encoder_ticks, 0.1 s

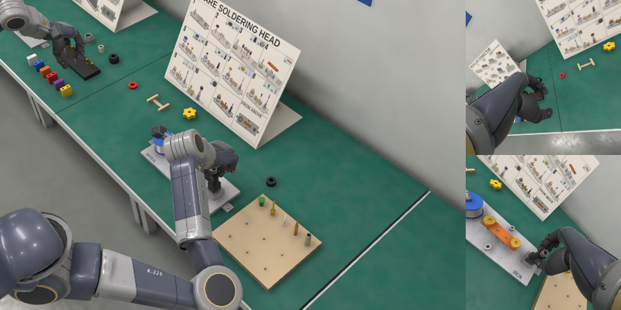R joints 38 69 -76 99 45 -79 44, 545 -110 92, 0 1 -100, 98 18 0, 14, tips 15 32 124, 24 62 125, 6 59 125, -10 43 56, -22 42 51. L joints 84 98 -79 104 78 -69 39, 477 399 193, 0 0 -100, -97 -26 0, 33, tips 15 -23 125, 23 -70 125, 7 -70 126, -10 -40 66, -21 -39 60. Torso joints 502. Base. Camera 10 -756 1097, 45 49 -74, 73 -68 0
2477,2827,1188,3173,2556,1148,2551,14,15,32,124,24,62,125,6,59,125,-10,43,56,-22,42,51,3005,3164,1147,3226,2937,1267,2488,33,15,-23,125,23,-70,125,7,-70,126,-10,-40,66,-21,-39,60,502,0,0,2048

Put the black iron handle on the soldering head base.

2477,2823,1184,3171,2551,1151,2552,0,18,46,120,22,53,122,6,56,124,-11,44,55,-21,41,51,3005,3164,1147,3226,2936,1267,2489,32,15,-23,124,23,-70,125,7,-70,126,-10,-40,66,-21,-39,60,502,0,0,2048
